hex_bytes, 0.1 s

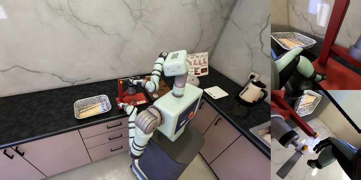R 15 609 887, -29 5 95, -96 0 -29, 32, tips 13 17 104, 18 62 105, 3 62 105. L -60 851 820, 13 56 82, 99 0 -16, 55, tips 12 -6 104, 18 -72 106, 3 -74 105. Base. Camera 918, 3 64 77, 100 -5 0

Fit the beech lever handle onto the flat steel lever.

7A57728AD8BA88F8229948008008008008008008008008008C67EF77A8828597B052A800800800800800800800800800800800800
